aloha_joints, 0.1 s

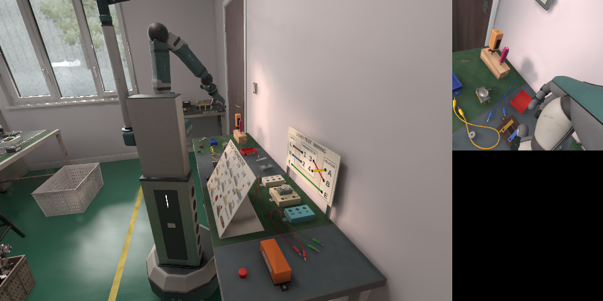R joints 44 -5 143 14 15, 333 -231 1147, 1 21 -98, 55 -82 -17, 17, tips 17 24 106, 17 69 108, 6 44 74. Torso joints 780. Base. Camera -1084 -450 1491, 91 11 -40, 10 -99 -4
[0.768, -0.093, 2.493, 0.252, 0.261, 0.18, 0.017, 0.024, 0.106, 0.017, 0.069, 0.108, 0.006, 0.044, 0.074, 0.780, 0.000, 0.000, 0.000]

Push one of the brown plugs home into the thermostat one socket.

[0.770, -0.089, 2.490, 0.251, 0.260, 0.19, 0.016, 0.024, 0.107, 0.017, 0.069, 0.108, 0.006, 0.044, 0.075, 0.780, 0.009, 0.000, -0.053]
